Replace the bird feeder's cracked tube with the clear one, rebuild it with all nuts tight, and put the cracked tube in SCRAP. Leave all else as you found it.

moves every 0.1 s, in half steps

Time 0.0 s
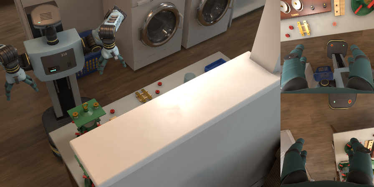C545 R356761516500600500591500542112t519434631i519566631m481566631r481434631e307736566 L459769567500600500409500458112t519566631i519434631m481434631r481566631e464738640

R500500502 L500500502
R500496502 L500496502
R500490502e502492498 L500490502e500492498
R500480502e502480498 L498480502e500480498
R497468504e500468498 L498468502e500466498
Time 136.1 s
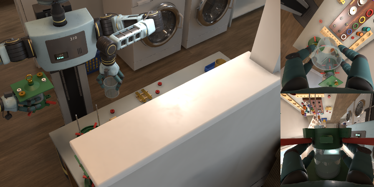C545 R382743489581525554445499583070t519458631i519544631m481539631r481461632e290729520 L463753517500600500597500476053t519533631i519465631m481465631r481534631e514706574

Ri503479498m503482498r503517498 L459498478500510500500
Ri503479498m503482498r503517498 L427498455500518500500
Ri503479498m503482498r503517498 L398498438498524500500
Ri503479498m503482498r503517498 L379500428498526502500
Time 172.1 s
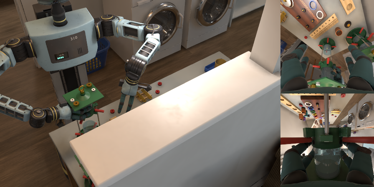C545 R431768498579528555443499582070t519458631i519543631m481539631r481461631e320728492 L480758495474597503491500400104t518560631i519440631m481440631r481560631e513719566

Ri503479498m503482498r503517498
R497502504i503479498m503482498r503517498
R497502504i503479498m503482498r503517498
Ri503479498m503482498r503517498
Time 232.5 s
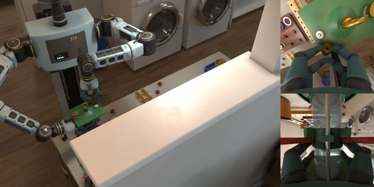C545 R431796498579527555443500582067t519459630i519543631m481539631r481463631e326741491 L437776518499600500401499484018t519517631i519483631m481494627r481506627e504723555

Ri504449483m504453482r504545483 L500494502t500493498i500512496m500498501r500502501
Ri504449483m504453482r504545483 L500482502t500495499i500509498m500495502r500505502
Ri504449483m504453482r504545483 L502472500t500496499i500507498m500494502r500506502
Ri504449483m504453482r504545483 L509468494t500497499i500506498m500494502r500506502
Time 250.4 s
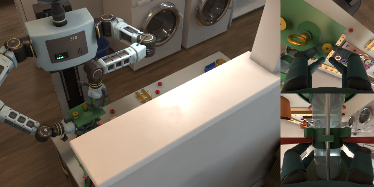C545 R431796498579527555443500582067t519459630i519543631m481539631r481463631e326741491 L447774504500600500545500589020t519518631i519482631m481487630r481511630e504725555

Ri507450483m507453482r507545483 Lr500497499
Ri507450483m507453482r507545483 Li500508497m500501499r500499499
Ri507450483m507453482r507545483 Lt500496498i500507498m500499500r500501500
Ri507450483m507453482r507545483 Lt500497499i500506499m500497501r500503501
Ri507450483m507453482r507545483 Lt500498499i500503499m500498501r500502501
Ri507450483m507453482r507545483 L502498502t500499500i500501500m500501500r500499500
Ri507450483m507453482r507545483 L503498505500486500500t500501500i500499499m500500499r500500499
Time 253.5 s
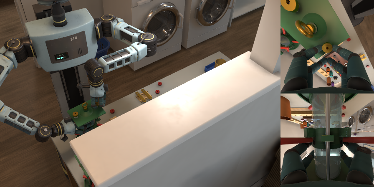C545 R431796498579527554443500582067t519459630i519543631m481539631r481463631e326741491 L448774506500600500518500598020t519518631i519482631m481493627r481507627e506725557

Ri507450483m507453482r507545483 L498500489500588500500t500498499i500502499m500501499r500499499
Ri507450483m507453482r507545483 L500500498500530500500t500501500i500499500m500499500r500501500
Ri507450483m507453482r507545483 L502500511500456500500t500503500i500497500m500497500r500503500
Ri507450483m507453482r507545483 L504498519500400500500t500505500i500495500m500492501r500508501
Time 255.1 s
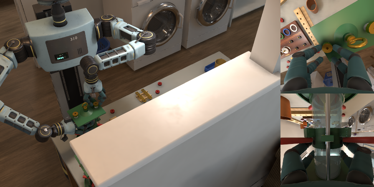C545 R431796498579527555443500582067t519459630i519543631m481539631r481463631e326741491 L443774511500600500401500486024t519520631i519480631m481482631r481519631e505723556

Ri507450483m507453482r507545483 L511500504500558500500t500493498i500512496m500512496r500489496
Ri507450483m507453482r507545483 L518500501500604500500t500487495i500520492m500520492r500481492
Ri507450483m507453482r507545483 L523500498500634500500t500485494i500523490m500521490r500479490
Ri507450483m507453482r507545483 L522498492500644500500t499484494i500523490m500516492r500484493
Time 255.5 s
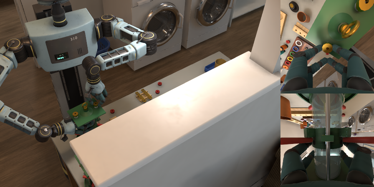C545 R431796498579527555443500582067t519459630i519543631m481539631r481463631e326741491 L445774511500600500410500543019t519518630i519483630m481495626r481506626e506724557

Ri507450483m507453482r507545483 L521498488500646500500m500512494r500489495
Ri507450483m507453482r507545483 L515498485500648500500
Ri507450483m507453482r507545483 L512498482500648502500t500485495i500521491m500511495
Ri507450483m507453482r507545483 L508498481500648502500t500486495i500520491m500510495r500491495e493502493
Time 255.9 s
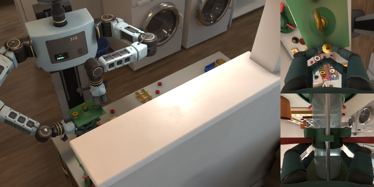C545 R431796498579527555443500582067t519459630i519543631m481539631r481463631e326741491 L448774508500600501475499597018t519518630i519483630m481495627r481506627e506726557

Ri507450483m507453482r507545483 L502498480498648500500t500487495i500519492m500509496r500492496e488500488
Ri507450483m507453482r507545483 L498498481498632500500t500491497i500513495m500506497r500494497e488498488
Ri507450483m507453482r507545483 L498498489498590500500t500498499i500503499m500501499r500499499
Ri507450483m507453482r507545483 L500498498500530500500t500502500i500499500m500499500r500501500
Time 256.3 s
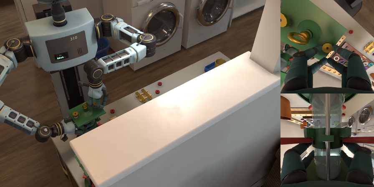C545 R431796498579527555443500582067t519459630i519543631m481539631r481463631e326741491 L448774504500600500542500591020t519518630i519482630m481494627r481507627e505726556

Ri507450483m507453482r507545483 L504498511500456500500t500504500i500497500m500497500r500503500
Ri507450483m507453482r507545483 L504500519500398500500t500505500i500495500m500492501r500508501
Rt499532493i507450483m507453482r507545483 L501500525500366500500t500506500i500494500m500488502r500512502
Ri507450483m507453482r507545483 L497500526500356500500t500502500m500487503r500512503
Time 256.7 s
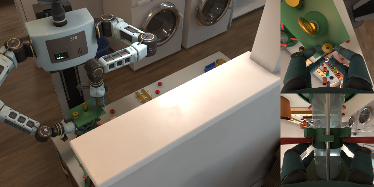C545 R431796498579527555443500582067t519459630i519543631m481539631r481463631e326741491 L448774507500600500488500599032t519524630i519477631m481485628r481515628e506725557

Ri507450483m507453482r507545483 L491498525500354500500t500500501i500498501m500490503r500509503
Ri507450483m507453482r507545483 L487498524500352500500m500493502r500506502
Ri507450483m507453482r507545483 L484498521500352500500i500501500e502490502
Ri507450483m507453482r507545483 L481498517500352500500r500503501e496486497
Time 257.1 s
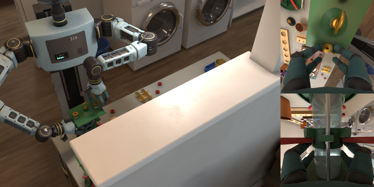C545 R431796498579527555443500582067t519459630i519543631m481539631r481463631e326741491 L446774510500600500416500555032t519524631i519476631m481477631r481523631e506725557

Ri507450483m507453482r507545483 L480498510500352500500
Ri507450483m507453482r507545483 L480500506500366500500t500494500i500505500m500504500r500496500
Ri507450483m507453482r507545483 L485500503500410500500r500495500
Ri507450483m507453482r507545483 Lt500495500m500504500r500495500
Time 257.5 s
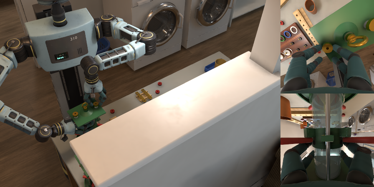C545 R431796498579527555443500582067t519459630i519543631m481539631r481463631e326741491 L443774511500600500401500489023t519519632i519480631m481480631r481520631e505723556

Ri507450483m507453482r507545483 Lt500498499i500501500m500501500r500499500
Ri507450483m507453482r507545483 L504498503500514500500t500495498i500507498m500507498r500493498
Ri507450483m507453482r507545483 L511498504500558500500t500489495i500516494m500515494r500485494
Ri507450483m507453482r507545483 L518498501500604500500t500484493i500523490m500522490r500478490
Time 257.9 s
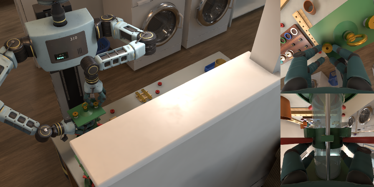C545 R431796498579527555443500582067t519459630i519543631m481539631r481463631e326741491 L443774511500600500400500504019t519518630i519482630m481489628r481510628e505723556

Ri507450483m507453482r507545483 L523498498500634502500m500517492r500483492
Ri507450483m507453482r507545483 L524498492500644502500t500484494i500523490m500511495r500489495
Ri507450483m507453482r507545483 L520498490498646500500m500509496r500491496
Ri507450483m507453482r507545483 L517498485498648500500i500522490
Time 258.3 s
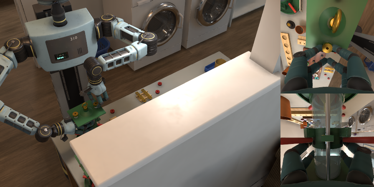C545 R431796498579527554443500582067t519459630i519543631m481539631r481463631e326741491 L447774510500600500436500577018t519517630i519483630m481494626r481506626e506725557

Ri507450483m507453482r507545483 L512498482498648500500t500485495i500520492m500508497r500492497
Ri507450483m507453482r507545483 L508498479500648500500t499486495i500519492m500506497r500494497e493500493
Ri507450483m507453482r507545483 L502498478500648500500t499487496i500518493m500505498r500495498
Ri507450483m507453482r507545483 L498498481500632500500t500489496i500515494m500503499r500497499
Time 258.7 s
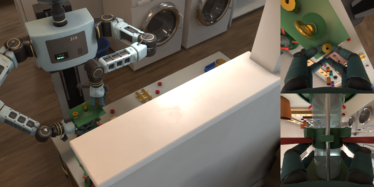C545 R431796498579527554443500582067t519459630i519543631m481539631r481463631e326741491 L448774506500600501518499598019t518517631i519482630m481494626r481506627e505726556

Ri507450483m507453482r507545483 L496498489500590502500t500490497i500513496m500501500r500499500
Ri507450483m507453482r507545483 Lt500491497i500511496m500499500r500501500
Ri507450483m507453482r507545483 Lt500493498i500509497m500497501r500503501
Ri507450483m507453482r507545483 L500498502498502500500t500494498i500507497m500496501r500504501
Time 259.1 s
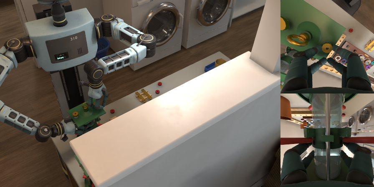C545 R431796498579527554443500583067t519459630i519543631m481539631r481463631e326741491 L448774504499600501545500589019t519517631i519482631m481492627r481508628e504726555

Ri507450483m507453482r507545483
Ri507450483m507453482r507545483 Lt500493498i500509497m500499501r500501500
Ri507450483m507453482r507545483 Lt500492498i500511497m500502500r500498500
Ri507450483m507453482r507545483 Lt500497499i500505499m500501500r500499500
Ri507450483m507453482r507545483 L500498502500498500500t500501500i500499500m500499500r500501500
Ri507450483m507453482r507545483 L502498509500464500500t500503500i500497500m500497500r500504500
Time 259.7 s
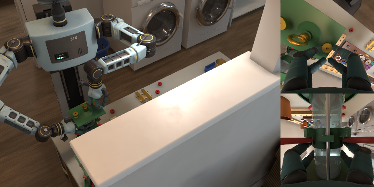C545 R431796498579527554444500583067t519459630i519543631m481539631r481463631e326741491 L448774504500600500545500589021t519519631i519481631m481491628r481509628e504726555

Ri507450483m507453482r507545483 L503498515500418500500t500504500i500495500m500494500r500506500
Ri507450483m507453482r507545483 L504498523500378500500t500505500i500494500m500491502r500509502
Ri507450483m507453482r507545483 L499500526500360500500i500497500m500490502r500510502
Ri507450483m507453482r507545483 L495500527500354500500t500502500m500492502r500508502
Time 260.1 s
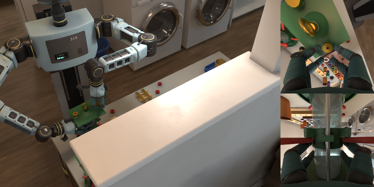C545 R431796498579527555443500582067t519459630i519543631m481539631r481463631e326741491 L448774507500600500488500599032t519524631i519476631m481483629r481517629e506726557

Ri507450483m507453482r507545483 L489500524500352500500m500494502r500506502e503488505
Ri507450483m507453482r507545483 L486498522500352500500m500496501
Ri507450483m507453482r507545483 L482498517500352500500
Ri507450483m507453482r507545483 L479498514500352500500
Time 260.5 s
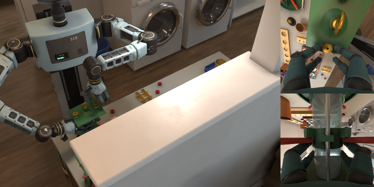C545 R431796498579527555443500582067t519459630i519543631m481539631r481463631e326741491 L446774510500600500416500555032t519524631i519476631m481477631r481523631e506724557

Ri507450483m507453482r507545483 L478500508500354502500t500497500i500502500m500502500r500498500
Ri507450483m507453482r507545483 L483498505500388502500t500495500i500505500m500504500r500495500
Ri507450483m507453482r507545483 L489498502500436500500t500495500m500504500r500495500
Ri507450483m507453482r507545483 Lt500495500i500505500m500504500r500496500
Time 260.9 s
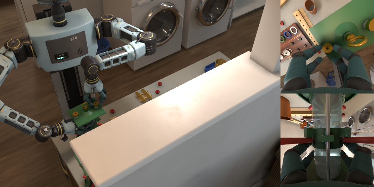C545 R431796498579527555443500582067t519459630i519543631m481539631r481463631e326741491 L443774511500600500401500489025t519520631i519479631m481479631r481520631e505723556

Ri507450483m507453482r507545483 L500500502500496500500t500498499i500502499r500498499
Ri507450483m507453482r507545483 L506500503500534500500t500493497i500511496m500510496r500489496
Ri507450483m507453482r507545483 L514500503500582500500t500487495i500520492m500518493r500481492
Ri507450483m507453482r507545483 L520498500500622500500t500485494i500523490m500520491r500479490
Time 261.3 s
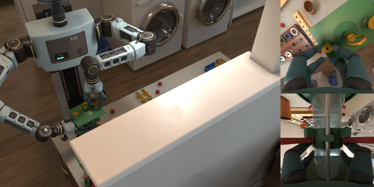C545 R431796498579527555443500582067t519459630i519543631m481539631r481463631e326741491 L443774511500600500400500504021t519518630i519481630m481489628r481510628e505724556

Ri507450483m507453482r507545483 L523498496500640500500t500484494i500524490m500515493r500485493
Ri507450483m507453482r507545483 L522498492500646500500m500511495
Ri507450483m507453482r507545483 L519498487500648500500e504506503
Ri507450483m507453482r507545483 L516498483500648502500t499484494e498504498
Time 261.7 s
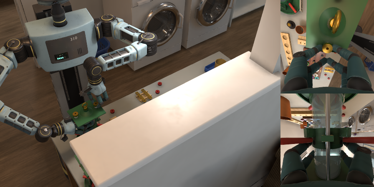C545 R431796498579527555443500582067t519459630i519543631m481539631r481463631e326741491 L447774509500600500436500577020t519518630i519482630m481494626r481505626e506725557

Ri507450483m507453482r507545483 L510498481500648502500e495498495
Ri507450483m507453482r507545483 L506500481498646502500
Ri507450483m507453482r507545483 L500498480498646500500t500486495i500520492m500509496r500491496
Ri507450483m507453482r507545483 L497498485498612500500t500494498i500509497m500504498r500496498
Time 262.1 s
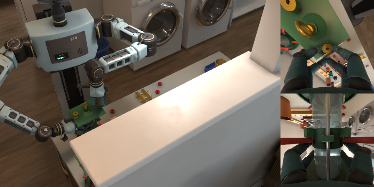C545 R431796498579527554443500582067t519459630i519543631m481539631r481463631e326741491 L448774506499600500518500598019t518518630i519482630m481494627r481505626e505725556

Ri507450483m507453482r507545483 Lt500501500i500499500m500499500r500501500
Ri507450483m507453482r507545483 L501498504500490500500t500503500i500497500m500498500r500503500
Ri507450483m507453482r507545483 L503498515500424500500t500504500i500496500m500496500r500504500
Ri507450483m507453482r507545483 L504498521500380500500i500496500m500496500r500504500
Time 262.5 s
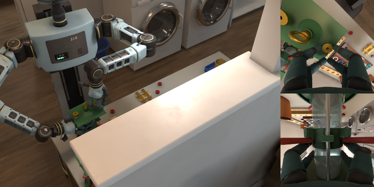C545 R431796498579527554443500583067t519459630i519543631m481539631r481463631e326741491 L448774505500600500528500596026t519521631i519479631m481491627r481508627e505726556

Ri507450483m507453482r507545483 L499500526500360500500i500498500m500493501r500508501
Ri507450483m507453482r507545483 L495500526500354500500i500499500m500490503r500510503
Ri507450483m507453482r507545483 L489500524500352500500i500499500m500490503r500511503
Ri507450483m507453482r507545483 L486498522500352500500t500501500m500492503r500509503
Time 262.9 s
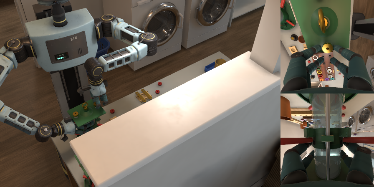C545 R431796498579527555443500582067t519459630i519543631m481539631r481463631e326741491 L447774509500600500447500585030t519523631i519477631m481482629r481517629e506725558

Ri507450483m507453482r507545483 L481498517500352500500m500494502r500506502e496486497
Ri507450483m507453482r507545483 L479498514500352500500e491486492
Ri507450483m507453482r507545483 L478500508500354500500t500499501i500501501m500501501r500500501
Ri507450483m507453482r507545483 L483500505500388500500t500496500i500504500m500504500r500496500
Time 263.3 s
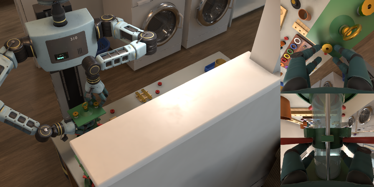C545 R431796498579527555443500582067t519459630i519543631m481539631r481463631e326741491 L444774511500600500401500515031t519524631i519476631m481477631r481523631e506723557

Ri507450483m507453482r507545483 L489500504500436500500m500505500r500496500
Ri507450483m507453482r507545483 L495498503t500495500i500505500m500504500r500495500
Ri507450483m507453482r507545483 L499498504500496500500t500498499i500503499m500504499r500497499
Ri507450483m507453482r507545483 L506498503500534500500t500493498i500511497m500511496r500490497
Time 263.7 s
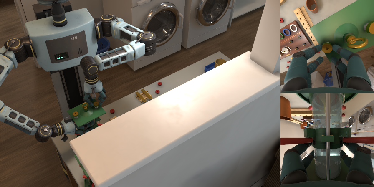C545 R431796498579527555443500582067t519459630i519543631m481539631r481463631e326741491 L443774511500600500401500487023t519519631i519480631m481482631r481518631e505723556

Ri507450483m507453482r507545483 L514498503500582500500t500488495i500520492m500519492r500482492
Ri507450483m507453482r507545483 L520498500500622500500t500486494i500523490m500521490r500480491
Ri507450483m507453482r507545483 L522498494500640502500t500487495m500514493
Ri507450483m507453482r507545483 L520498490500646500500t500485495i500523490m500511495r500489495
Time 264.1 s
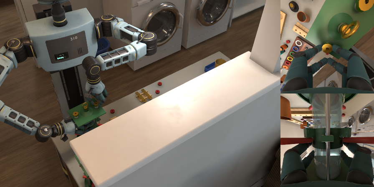C545 R431796498579528555443500582067t519459630i519543631m481539631r481463631e326741491 L445774511500600500410500543018t519517630i519482630m481495626r481506626e506724557

Ri507450483m507453482r507545483 L517498485500648500500
Ri507450483m507453482r507545483 L514498482498648500500
Ri507450483m507453482r507545483 L508498479498648502500t500486495i500521491m500510496r500490496e495500495
Ri507450483m507453482r507545483e507498497 L504500478498648502500t500488496i500519493m500507497r500492497
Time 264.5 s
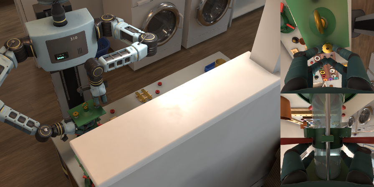C545 R431796498579528554443500582067t519459630i519543631m481539631r481463631e326741491 L448774508500600500475500597018t519518630i519483630m481495627r481506627e506726557

Ri507450483m507453482r507545483 L498498479500646500500t500489496i500516494m500506497r500494497
Ri507450483m507453482r507545483 L497498485500612500500t500495499i500507498m500503499r500497499
Ri507450483m507453482r507545483 Lt500501500i500499500m500500499r500500499
Ri507450483m507453482r507545483 L499500504498490500500t500502500i500497500m500498500r500502500
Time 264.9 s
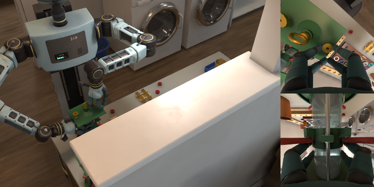C545 R431796498579528554443500582067t519459630i519543631m481539631r481463631e326740491 L448774505500600501542500591020t519519631i519482631m481494627r481507627e505726555

Ri507450483m507453482r507545483 L503500515498424500500t500504500i500496500m500496500r500504500
Ri507450483m507453482r507545483 L502500523500380500500t500505500i500494500m500489502r500510502
Ri507450483m507453482r507545483 L499498526500360500500t500506500i500496500m500487503r500512503
Ri507450483m507453482r507545483 L493498525500354500500t500502500m500488503r500511503
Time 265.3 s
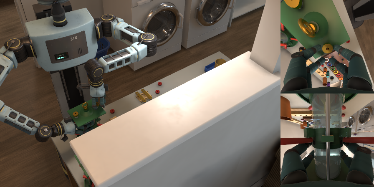C545 R431796498579528554443500582067t519459630i519543631m481539631r481463631e326740491 L448774507500600500488500599031t519524631i519477631m481486629r481515629e506725557

Ri507450483m507453482r507545483 L489498524500352500500m500491502r500508502
Ri507450483m507453482r507545483 L486498522500352500500r500505501
Ri507450483m507453482r507545483 L482498517500352500500
Ri507450483m507453482r507545483 L479500514500352500500e491488492
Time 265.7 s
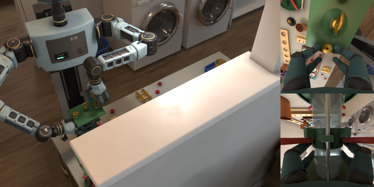C545 R431796498579528554443500582067t519459630i519543631m481539631r481463631e326740491 L446774510500600500416500555032t519525631i519476631m481477631r481523631e506725557

Ri507450483m507453482r507545483 L478500508500354500500t500498500i500502500m500501500r500499500
Ri507450483m507453482r507545483 L483500505500388500500t500496500i500505500m500504500r500496500
Ri507450483m507453482r507545483 L489498504500434500500t500496500
Ri507450483m507453482r507545483 L495498503t500496500i500504500m500504500r500496500
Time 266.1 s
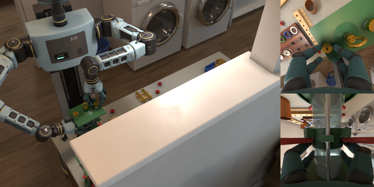C545 R431796498579528554443500582067t519459630i519543631m481539631r481463631e326740491 L443774511500600500401500489026t519521631i519479631m481480631r481520631e505723556

Ri507450483m507453482r507545483 L499498504500496500500i500501500m500501500r500499500
Ri507450483m507453482r507545483 L506498503500536500500t500497499i500507498m500506498r500494498
Ri507450483m507453482r507545483 L514500503500584502500t500492497i500515494m500514495r500486495
Ri507450483m507453482r507545483 L520500500500622502500t500487495i500524490m500521491r500479491
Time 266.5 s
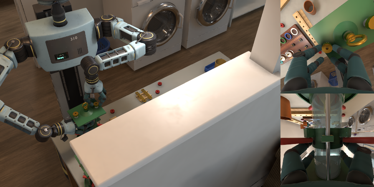C545 R431796498579528554443500582067t519459630i519543631m481539631r481463631e326740491 L444774511500600500400500504021t519518630i519481631m481486629r481514629e505724556

Ri507450483m507453482r507545483 L521498496500640500500t500487495
Ri507450483m507453482r507545483 L518498489500646500500t499485495i500524490m500512495r500488495
Ri507450483m507453482r507545483 L515498487498648500500
Ri507450483m507453482r507545483 L511498484498648500500
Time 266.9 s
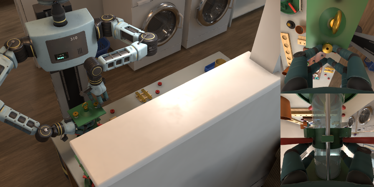C545 R431796498579528554443500582067t519459630i519543631m481539631r481463631e326740491 L447774509499600501436499577019t518517630i519483630m481494626r481506626e506725557

Ri507450483m507453482r507545483 L508498481498648500500i500523490
Ri507450483m507453482r507545483 L504498478500648500500t500487495i500521491m500508496r500492496e488500488
Ri507450483m507453482r507545483 L500500480500646500500t501489496i500518493m500506498r500495498e488498488
Ri507450483m507453482r507545483 L497498485500612500500t501490497i500516494m500504499r500496499
